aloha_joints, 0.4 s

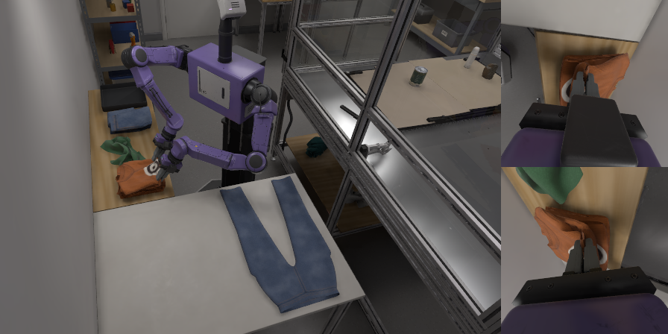R joints 115 6 31 127 22 71 -120, 421 -116 84, 60 -10 -80, -68 45 -57, 8. L joints 43 30 108 108 -130 -78 152, 492 -7 82, 48 -32 -82, 68 -45 57, 7. Torso joints 805. Base. Camera 1208 964 1329, -59 -39 -70, -61 79 7
[0.749, 0.521, 1.883, 1.879, -2.273, -1.353, 2.659, 0.08, 2.004, 0.100, 0.549, 2.221, 0.384, 1.238, -2.094, 0.08, 0.805, 0.000, 0.000, 0.000]

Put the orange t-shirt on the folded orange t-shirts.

[0.734, 0.528, 1.865, 1.858, -2.308, -1.307, 2.648, 0.07, 1.959, 0.073, 0.540, 2.186, 0.362, 1.245, -2.075, 0.05, 0.805, 0.000, 0.000, 0.001]
